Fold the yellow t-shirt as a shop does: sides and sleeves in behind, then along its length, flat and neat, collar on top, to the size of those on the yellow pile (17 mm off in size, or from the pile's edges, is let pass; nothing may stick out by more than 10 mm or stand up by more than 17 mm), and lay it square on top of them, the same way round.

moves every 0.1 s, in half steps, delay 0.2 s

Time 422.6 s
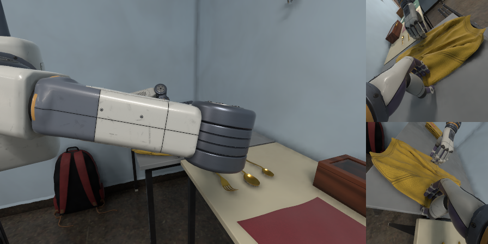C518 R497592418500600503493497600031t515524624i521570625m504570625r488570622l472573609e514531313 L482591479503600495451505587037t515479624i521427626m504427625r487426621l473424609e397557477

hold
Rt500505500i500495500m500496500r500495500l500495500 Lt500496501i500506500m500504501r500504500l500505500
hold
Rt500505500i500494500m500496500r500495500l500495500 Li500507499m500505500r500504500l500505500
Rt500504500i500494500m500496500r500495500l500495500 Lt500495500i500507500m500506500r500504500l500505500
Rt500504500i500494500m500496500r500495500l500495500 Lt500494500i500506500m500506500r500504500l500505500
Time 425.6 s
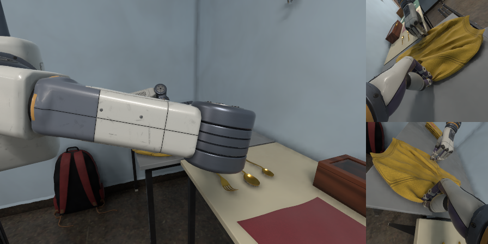C518 R497592418500600503493497600000t514541625i523550626m505552625r487547622l472549609e514531313 L482591479503600496451505587000t516460625i522448626m504452625r487453621l472451609e397557477

Lm500508496
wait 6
R498494499504500501500 L500494500502502501500
R498486496507498500500 L498484499502504501500
R499478494510498500500 L500476497502504501500
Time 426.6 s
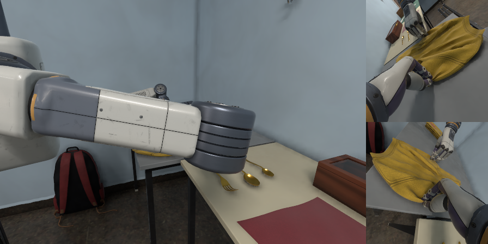C518 R497592418500600504493496600000t514541625i523550626m505552625r487547622l472549609e514531313 L482591479503600496451505587000t516460625i522448626m504451625r487453621l472451609e397557477

R498474493512498501500 L498472496502504501500
R496474492513498502500 L498470493502504501500
R496474489514498501500 L499472492502504501500
R495472486516496502500 L500472490502506501500
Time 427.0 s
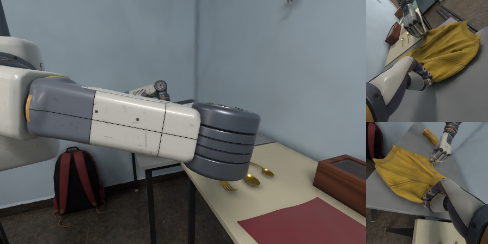C518 R496587417499599511491489599000t514541625i523550626m505552625r487547622l472549609e514531308 L481586478502600497454504589000t516460625i522448626m504451625r487453621l472451609e398556477

R496472485516496502500 L498472486502506501500
R496472482516498502500 L499470482502506501500
R494476481516498502500 L500474483502506501500
R497486488 L500484490
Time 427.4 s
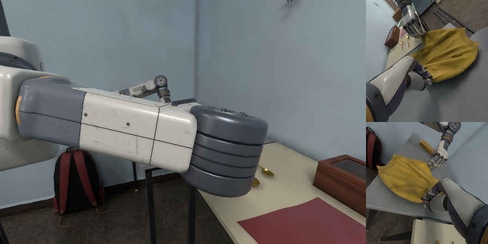C518 R495581415497597523489477597000t514541625i523550626m505552625r487547622l472549609e513531301 L481580475501600498458502591000t516460625i522448626m504451625r487453621l472451609e399554478

L500496497
hold
L500502500
R500500500502500501500
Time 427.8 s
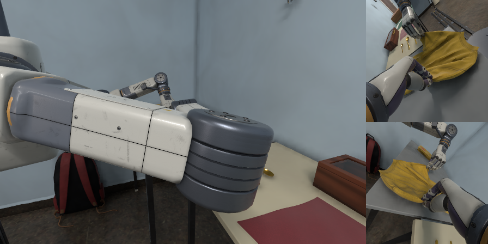C518 R494578413497596528489472595000t514541625i523550626m505552625r487547622l472549609e512531296 L481577473501600499460501591000t516460625i522448626m504451625r487453621l472451609e400552478

hold
R499498494503500500500 L500492497
R497492490504498501500 L498484493501502498500
R496488485509498502500 L497478490501504498500
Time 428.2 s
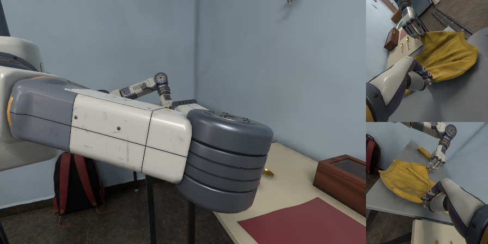C518 R494578413496596529489470595000t514541625i523550626m505552625r487547622l472549609e512531295 L481577473501600499459502591000t516460625i522448626m504451625r487453621l472451609e400552478

R496486482512498501500 L498478486502504501500
R496486479512498501500 L499478482502504501500
R496486479513498502500 L498478479502504501500
R494486478513496502500 L498480479502504501500
